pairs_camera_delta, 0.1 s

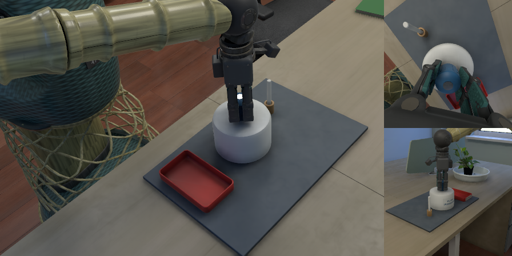R 104 -47 955, 12 71 70, -3 71 -71, 41. Camera 774, -12 -70 -70

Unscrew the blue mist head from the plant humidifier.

position x=+0 y=+0 z=+1 rotation rx=-3.3 ry=-18.7 rz=-18.5 grip=-10
